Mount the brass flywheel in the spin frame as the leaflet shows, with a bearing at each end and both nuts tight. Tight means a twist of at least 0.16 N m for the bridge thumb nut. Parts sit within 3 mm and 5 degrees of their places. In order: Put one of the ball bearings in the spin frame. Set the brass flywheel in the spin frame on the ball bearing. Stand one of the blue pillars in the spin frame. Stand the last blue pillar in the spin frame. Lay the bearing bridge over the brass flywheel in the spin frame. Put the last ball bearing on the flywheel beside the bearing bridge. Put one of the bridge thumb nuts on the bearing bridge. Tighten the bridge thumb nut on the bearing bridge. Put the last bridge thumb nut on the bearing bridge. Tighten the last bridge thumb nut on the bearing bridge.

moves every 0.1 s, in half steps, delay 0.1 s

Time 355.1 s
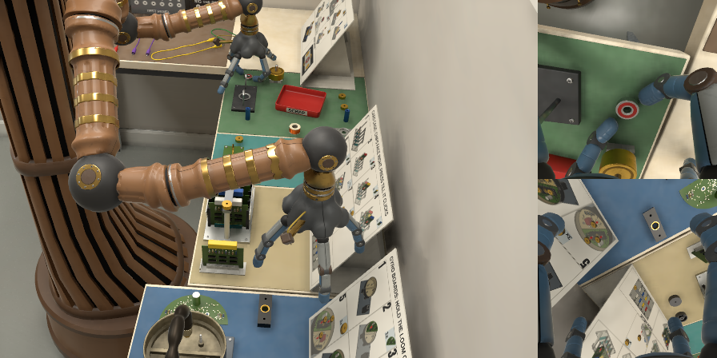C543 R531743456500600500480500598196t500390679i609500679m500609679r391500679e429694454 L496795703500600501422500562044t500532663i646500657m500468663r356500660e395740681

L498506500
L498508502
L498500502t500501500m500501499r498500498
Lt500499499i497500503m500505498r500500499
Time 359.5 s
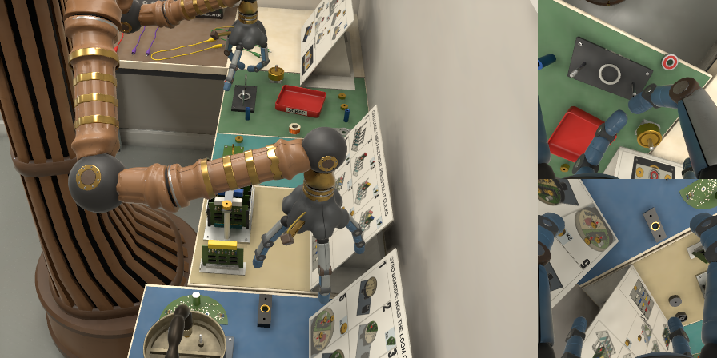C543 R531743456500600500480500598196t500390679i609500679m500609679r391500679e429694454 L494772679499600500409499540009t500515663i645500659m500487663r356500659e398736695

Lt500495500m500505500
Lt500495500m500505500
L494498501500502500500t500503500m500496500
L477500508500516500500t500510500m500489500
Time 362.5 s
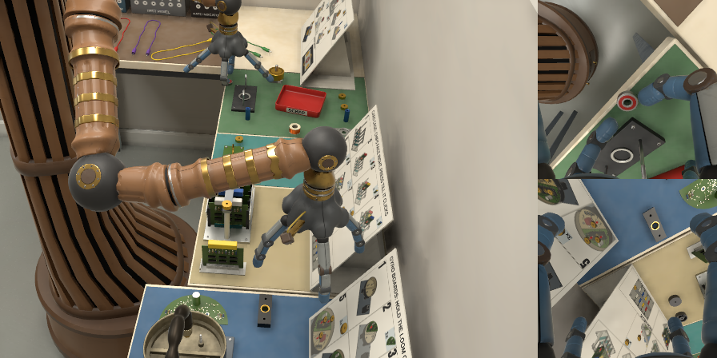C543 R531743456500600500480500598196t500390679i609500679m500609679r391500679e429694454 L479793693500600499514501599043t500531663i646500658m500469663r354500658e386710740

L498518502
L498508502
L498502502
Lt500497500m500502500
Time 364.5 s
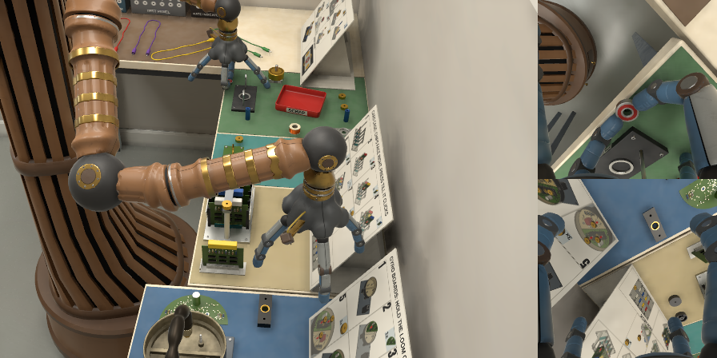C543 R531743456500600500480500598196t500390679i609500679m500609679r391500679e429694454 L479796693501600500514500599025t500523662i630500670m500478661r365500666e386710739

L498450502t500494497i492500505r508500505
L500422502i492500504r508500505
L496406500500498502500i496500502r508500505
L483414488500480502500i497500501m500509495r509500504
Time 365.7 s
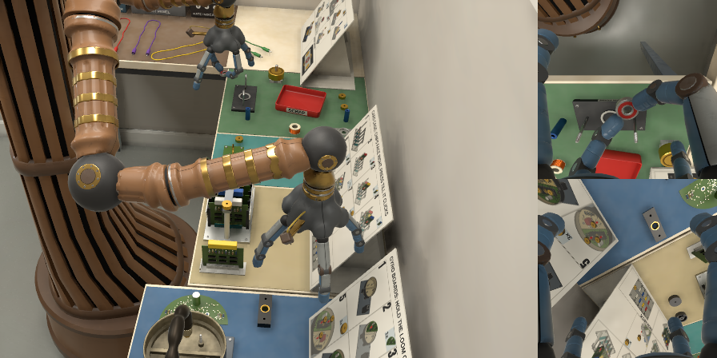C543 R531743456500600500480500598196t500390679i609500679m500609679r391500679e429694454 L480780677500600499424500564024t500522662i616500677m500479662r384500677e383730710

L570548460502440500500
L557536473502454498500e544530418
L538524481502470498500e529516448
L517512493502486498500
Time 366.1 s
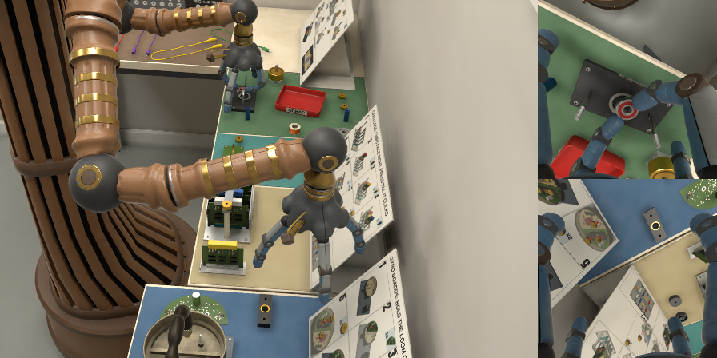C543 R532743456500600500480500598196t500390679i609500679m500609679r391500679e429694454 L492788670499600499406499535024t500522662i616500677m499479662r384500677e391737694

hold
hold
hold
L502502500498500498500t500494496m502508496
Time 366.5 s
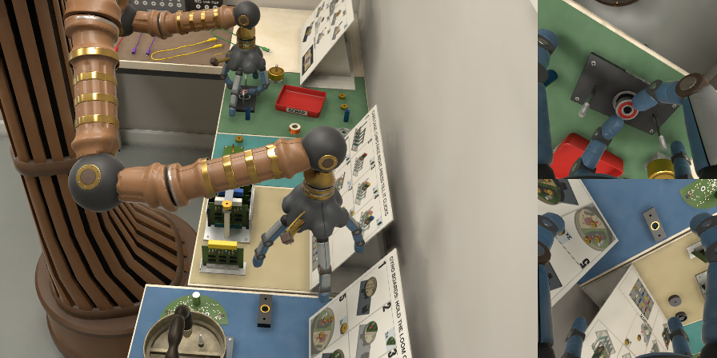C543 R531743456500600500480500598196t500390679i609500679m500609679r391500679e429694454 L493789670499600500405499531024t500522662i616500677m499479662r384500677e393737691

L504506502
L502510502500500498500
L498510502
L498510502
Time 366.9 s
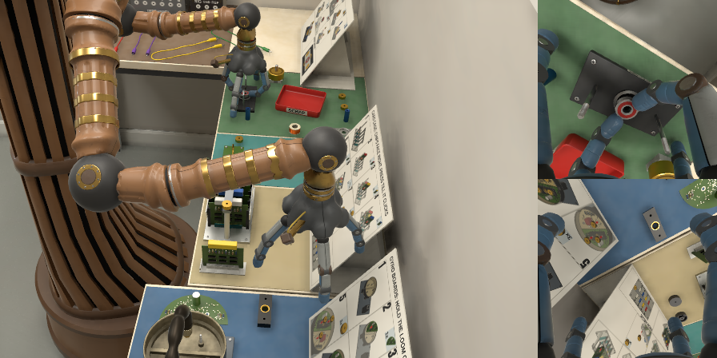C543 R531743456500600500480500598196t500390679i609500679m500609679r391500679e429694454 L494791670500600500405500531024t500522662i616500677m501479663r384500677e393737691

L498508502
L498504500
Lt500495497m500506496
Lt500498499m500502499
Lt500501500m500499500
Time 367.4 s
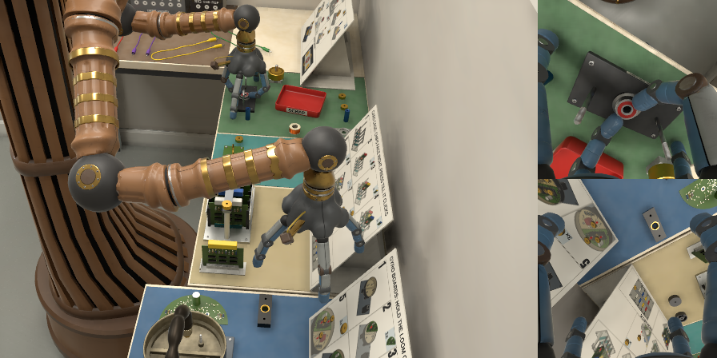C543 R531743456500600500480500598196t500390679i609500679m500609679r391500679e429694454 L494792670501600500405501531024t500522662i616500677m501479662r384500677e393737691

Lt500502500
Lt500503500m500498500
Lt500503500m500497500
Lt500506500i506500497m500493500r495500497
L498500502i515500492r493500497
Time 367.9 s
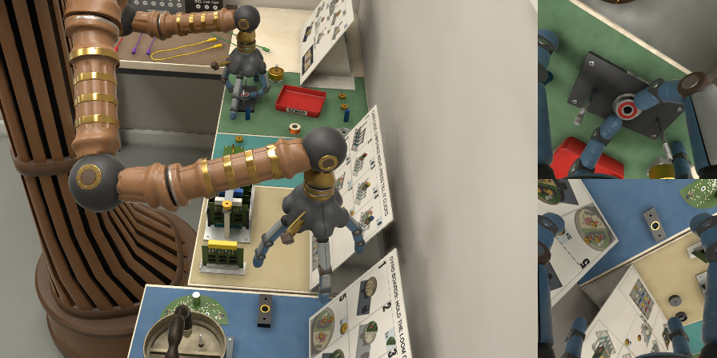C543 R531743456500600500480500598196t500390679i609500679m500609679r391500679e429694454 L494792670501600500405501531030t500525662i616500677m501476662r384500677e393737691

Li518500490m499495500r479500488
Li517500490r480500488
Li515500490r483500488
Lt500500501i512500491r488500491
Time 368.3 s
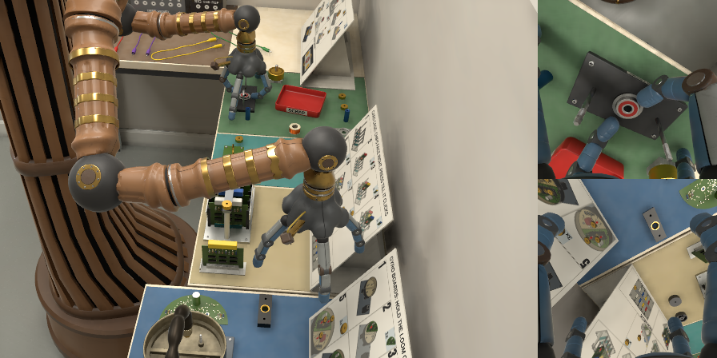C543 R531743456500600500480500598196t500390679i609500679m500609679r391500679e429694454 L494793670501600500405501531040t500530662i635500666m500471662r364500666e393737691

Li508500493r492500493
hold
Li502500498
L498496502t500497500m500502501
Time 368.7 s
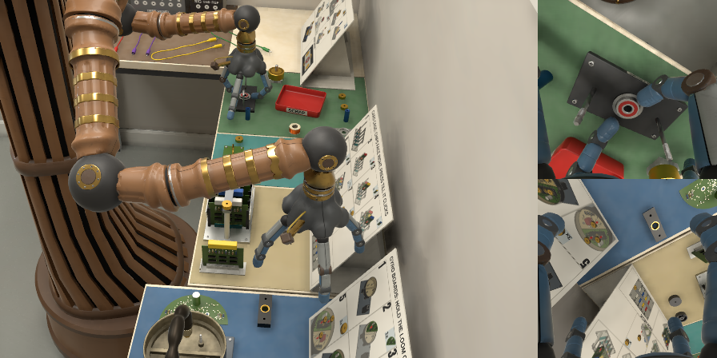C543 R531743456500600500480500598196t500390679i609500679m500609679r391500679e429694454 L494792670501600500405501531040t500530663i643500660m500470662r356500659e393737691

L498476502t500495500m500504501
L500450504t500495500m500505500r499500500
L509428513500502500500t500495500m500506500e525508470
L518420526500504500500t500499499m500502499e539510451
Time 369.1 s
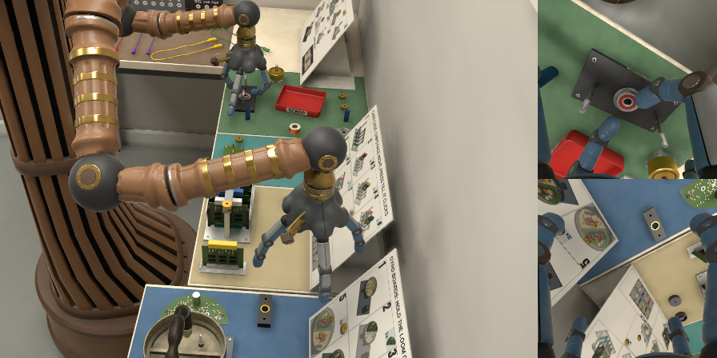C543 R531743456500600500480500598196t500390679i609500679m500609679r391500679e429694454 L495785671501600500405501532031t500525663i643500660m500474663r354500657e395738689

L522444528500504500500t500497498i501500499m500505497r504500503e537510445
L519476530502504502500t500499499i503500497m500501499r501500500e531504469
L517490530502504502500t500497499i501500499m500505498r502500502e528498504
L520490528500504500500t500496498i498500501m500507497r506500505e525492530
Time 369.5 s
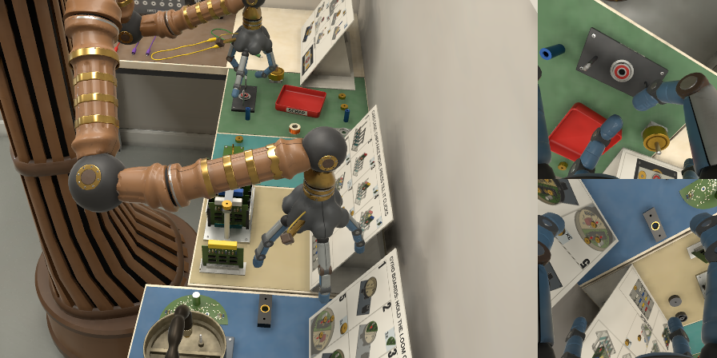C543 R531743456500600500480500598196t500390679i609500679m500609679r391500679e429694454 L499775676500600499406500534025t500522662i642500661m500478661r357500659e400739682

L521488530500504498500t500495497i494500505m500508495r508500506e524490544
L521492530500504498500t500501501i505500495m500499501r498500498e523486554
L523498530500504498500t500503503i510500491m500495504e522478572
L523500530500504498500i510500491e522466594
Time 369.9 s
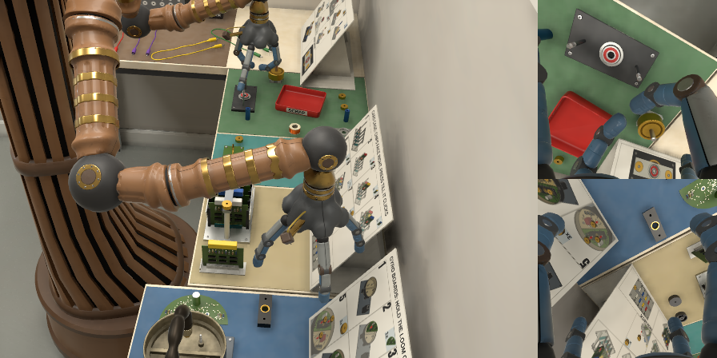C543 R531743456500600500480500598196t500390679i609500679m500609679r391500679e429694454 L504773683500600500407500538017t500519661i638500664m500483659r359500662e407736696

L514500523500504498500i508500493e517468584
L503500510i505500496e506482545
Li504500496
Li501500499
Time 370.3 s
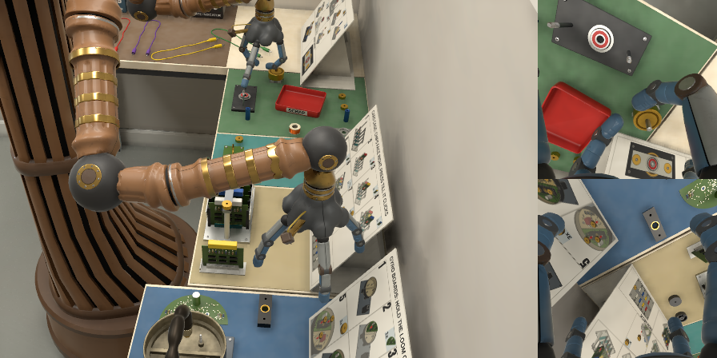C543 R532743456500600500480500598196t500390679i609500679m500609679r391500679e429694454 L507773686500600500408500540023t500521663i645500659m500479663r355500658e409731707

hold
L498500502
hold
hold
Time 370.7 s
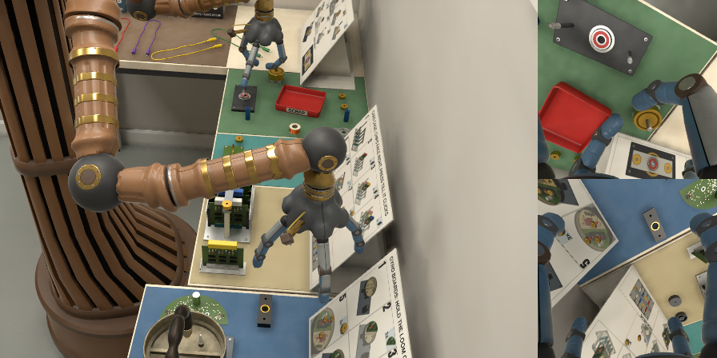C543 R531743456500600500480500598196t500390679i609500679m500609679r391500679e429694454 L507773686501600500408500540023t500521663i646500657m500479663r355500658e409731707

L479508512500502500500
L460518523500504502500e461500509
L445526533500504500500e446486541
L436532538500504500500e435480550
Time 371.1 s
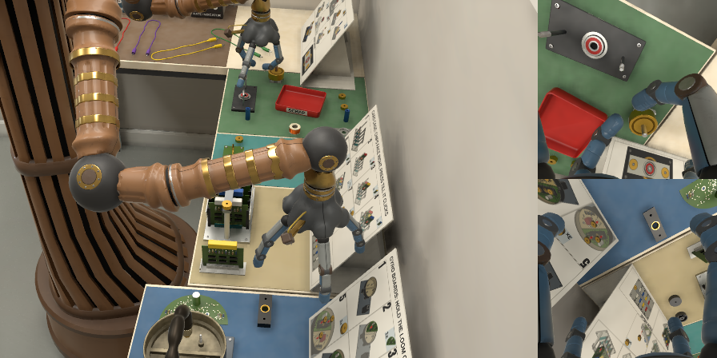C543 R532743456500600500480500598196t500390679i609500679m500609679r391500679e429694454 L502776689500600500409500542023t500521663i646500657m500479663r355500658e400730711

L445528533498504502500e445484533
L462518521498504502500e464490517
L481508512
L494502503
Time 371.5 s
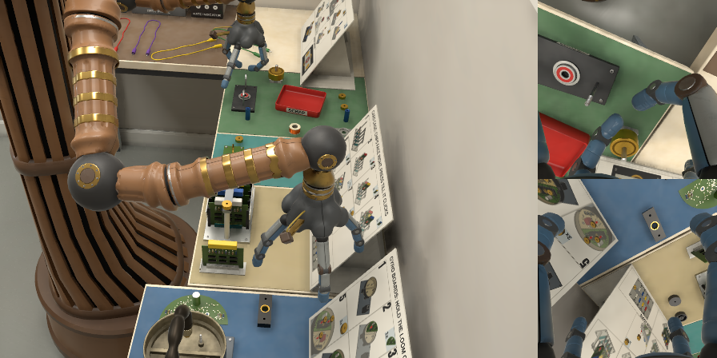C543 R531743456500600500480500598196t500390679i609500679m500609679r391500679e429694454 L492782695500600500410500544023t500522663i646500657m500479663r355500658e391728716

hold
hold
hold
hold
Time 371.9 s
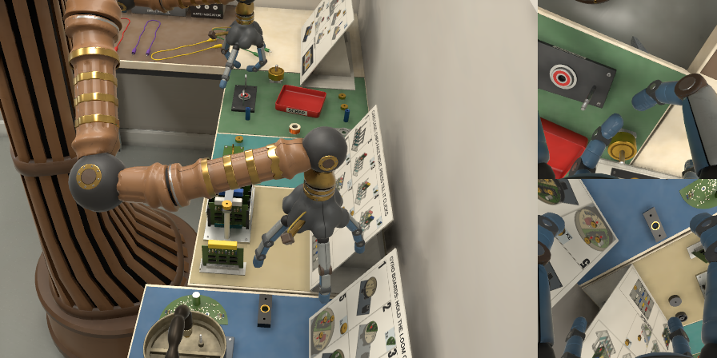C543 R531743456500600500480500598196t500390679i609500679m500609679r391500679e429694454 L492782695500600500410500544023t500522663i646500657m500479663r355500658e391728716

Le501508486
Le499520462
Le499526446
Le499526440
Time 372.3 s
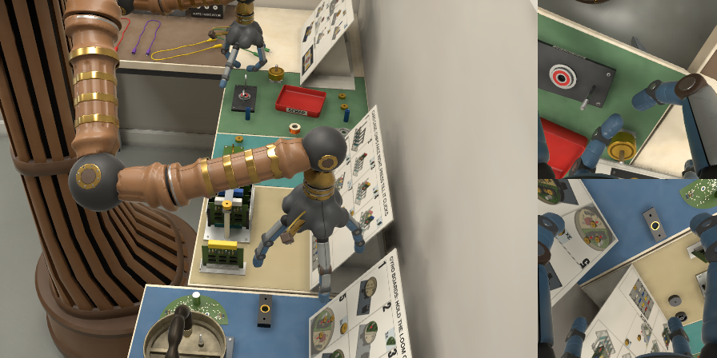C543 R531743456500600500480500598196t500390679i609500679m500609679r391500679e429694454 L492782695500600499410500544023t500522663i646500657m500479663r355500658e390730712

Le503524440
Le505522442
Le505520442
Le507518444
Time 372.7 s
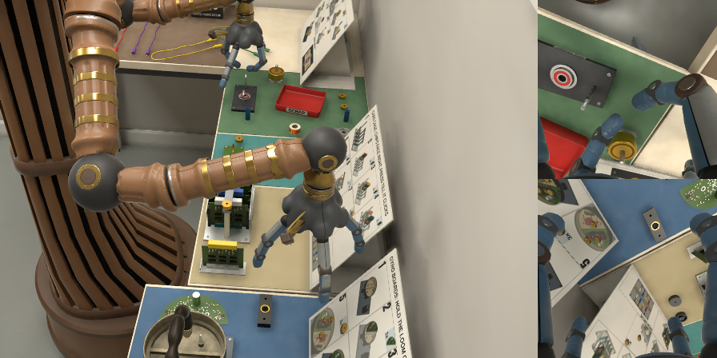C543 R531743456500600500480500598196t500390679i609500679m500609679r391500679e429694454 L492782695500600499410500544023t500522663i646500657m500479663r355500658e390736696

Le509516447
Le509514449
Le510510451
Le510508459
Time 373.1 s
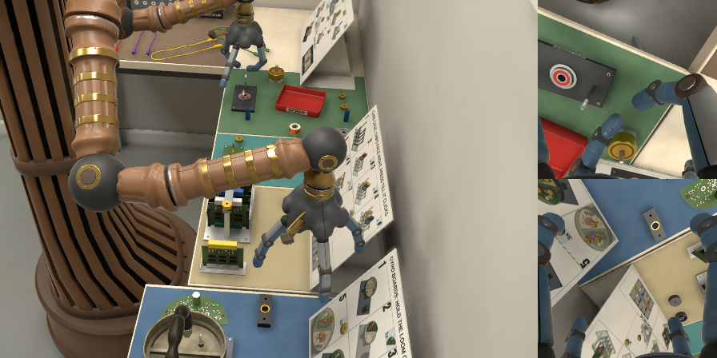C543 R531743456500600500480500598196t500390679i609500679m500609679r391500679e429694454 L492782695500600499410500544023t500522663i646500657m500479663r355500658e391738688

hold
hold
hold
L521494508
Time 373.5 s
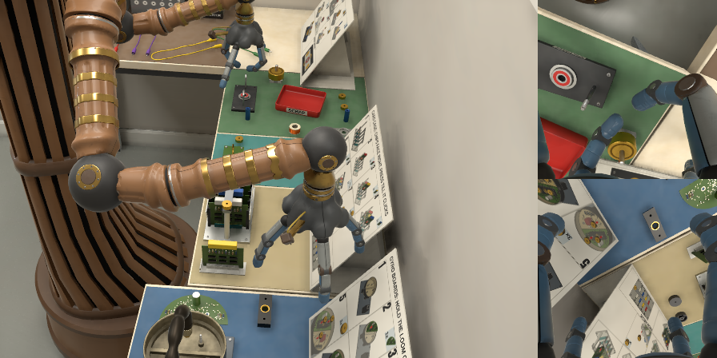C543 R531743456500600500480500598196t500390679i609500679m500609679r391500679e429694454 L492782695500600500410500544023t500522663i646500657m500479663r355500658e392739683

L541490512
L541490508
L536492507e574498394
L536490507e570490414
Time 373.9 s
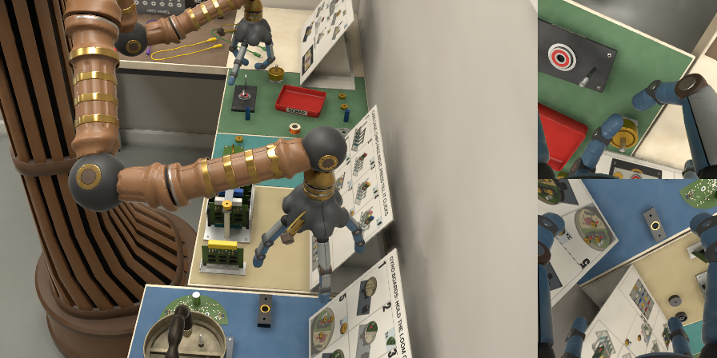C543 R532743456500600500480500598196t500390679i609500679m500609679r391500679e429694454 L500780697500600498410500544023t500522663i646500657m500479663r355500658e408740662

L537488513e571486428
L543488512e574480438
L559486517e591472444
L571482518e601464453
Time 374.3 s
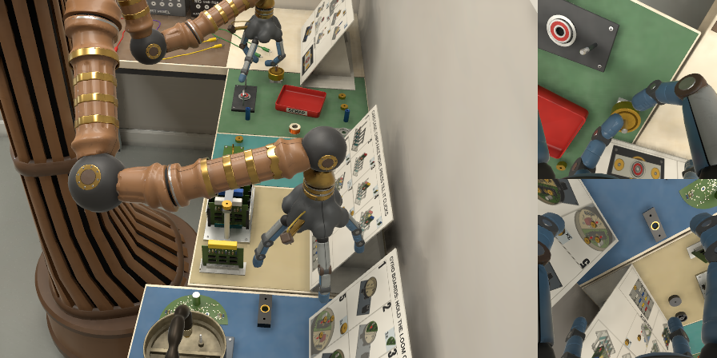C543 R531743456500600500480500598196t500390679i609500679m500609679r391500679e429694454 L511777700500600499410500544023t500522663i646500657m500479663r355500658e426736648

L559484515e581466465
L539488512504500498500e550476478
L516494505
hold
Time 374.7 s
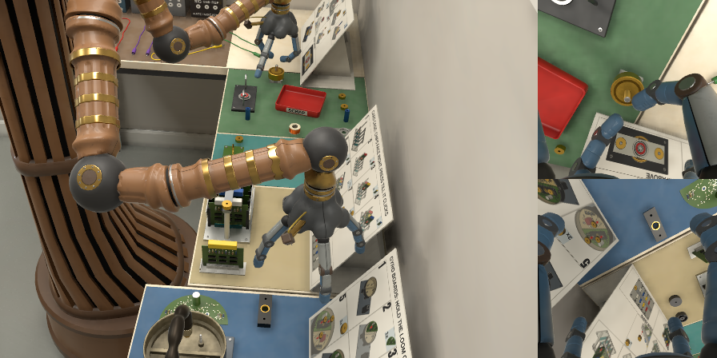C543 R532743456500600500480500598196t500390679i609500679m500609679r391500679e429694454 L520775702499600500410500544023t500522663i646500657m500479663r355500658e439730644

hold
hold
L500518500
L500536500
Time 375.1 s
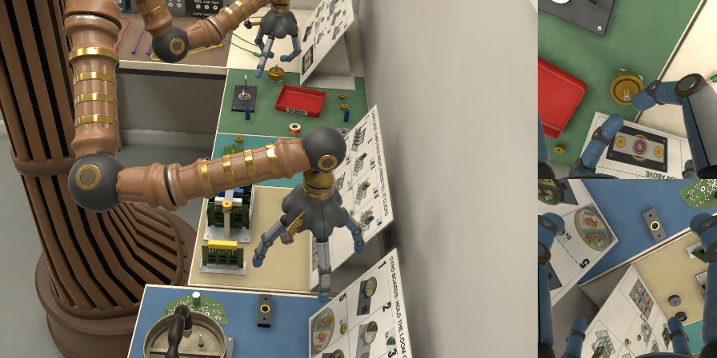C543 R531743456500600500480500598196t500390679i609500679m500609679r391500679e429694454 L520775702500600500410500544023t500522663i646500657m500479663r355500658e438731644

L498540502
L496534502
L496526502
L498518502
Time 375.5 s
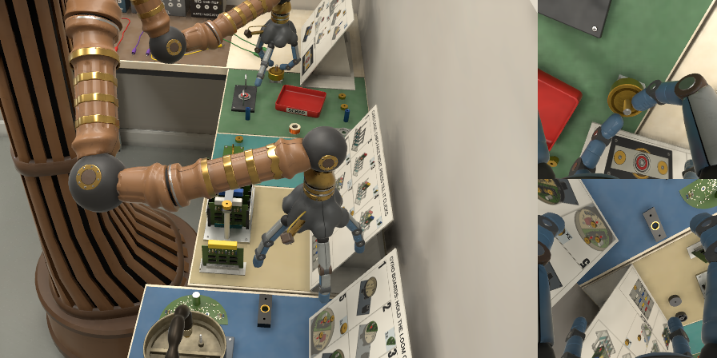C543 R531743456500600500480500598196t500390679i609500679m500609679r391500679e429694454 L520784702500600500410500544023t500522663i646500657m500479663r355500658e435732645

L498510500
hold
hold
L498498502t500497500m500503500
Lt500495500m500505500
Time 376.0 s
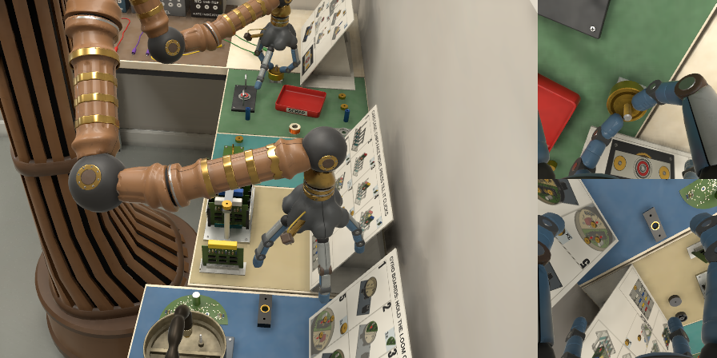C543 R531743456500600500480500598196t500390679i609500679m500609679r391500679e429694454 L520786702500600500410500544023t500521663i646500657m500479663r355500658e434732645

Lt500495500m500505500
Lt500495500m500505500
Lt500495500m500505500
Lt500495500m500505500
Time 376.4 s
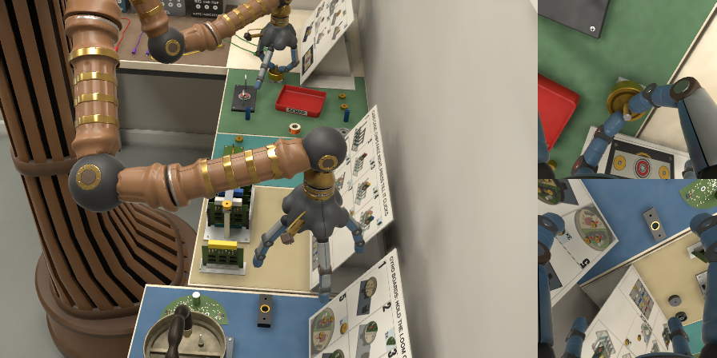C543 R531743456500600500480500598196t500390679i609500679m500609679r391500679e429694454 L520786702500600500410500544010t500514663i646500657m500485663r355500658e434732645

Lt500495500m500505500
Lt500499499m500501499
Lt500495495i497500502m500508493r503500502
Lt500490491i494500505m500516487r507500506
L498496502t500487489i492500506m500520483r508500506
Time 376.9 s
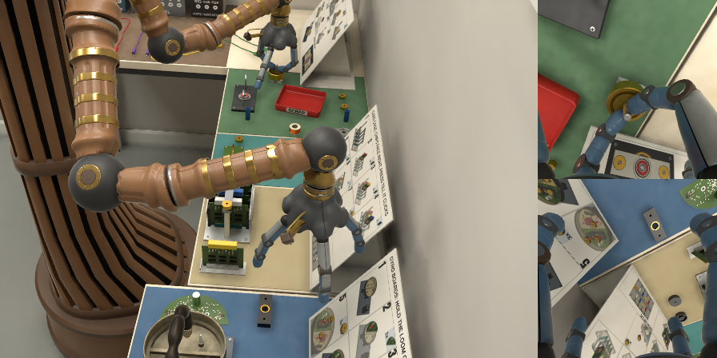C543 R531743456500600500480500598196t500390679i609500679m500609679r391500679e429694454 L520786702500600500410500544006t500512663i644500659m500487663r356500659e434732645

L498472502i492500506r508500506
L498446500t500487490i492500506m500519485r508500506e519490488
L496418496i492500506r508500505e528486482
L491404491i492500505r508500505e526486484
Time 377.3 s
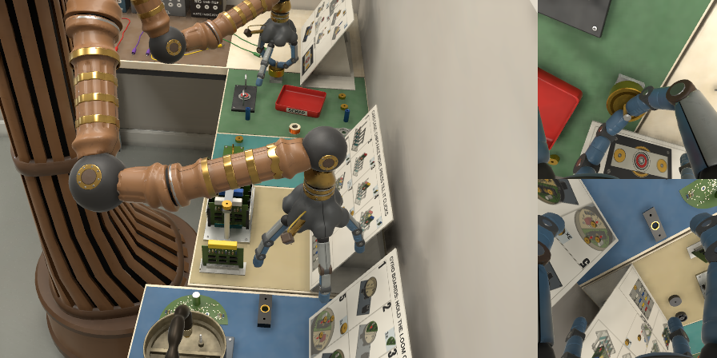C543 R531743456500600500480500598196t500390679i609500679m500609679r391500679e429694454 L520778702500600500410500544004t500511662i635500666m500488662r366500666e437731644

L478432478i492500505m500519484r508500505e499498488
L465470465i492500505r508500505e471508485
L460488458i492500505r508500504e467506467
L458492454i491500505r508500504e472498449
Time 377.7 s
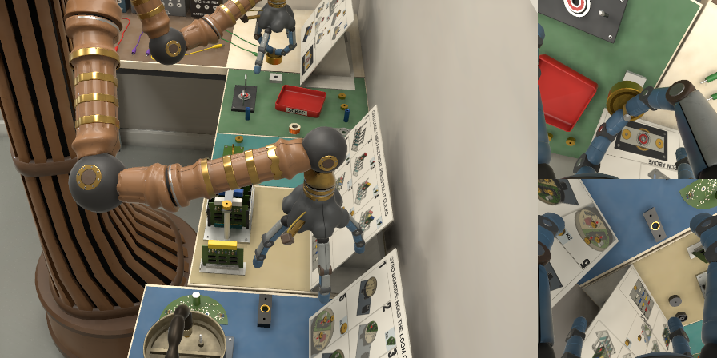C543 R531743456500600500480500598196t500390679i609500679m500609679r391500679e429694454 L515767696501600501410500544004t500511662i626500672m500488663r375500672e432732640

L456496450i493500504r507500504e471496443
L456498450e467496447
L456498450i496500501r504500502e464494449
L452496450e467488437
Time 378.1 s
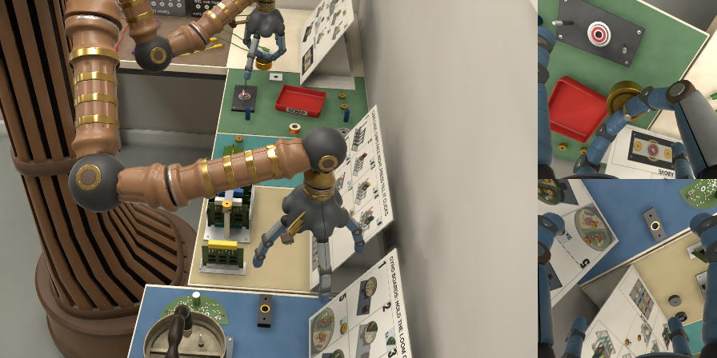C543 R531743456500600500480500598196t500390679i609500679m500609679r391500679e429694454 L506766685501600501410501544004t500511662i618500676m500488663r383500676e423732629

L450496447e471476419
L452506448e474466407
L458530454e476458406
L465552463e484456414
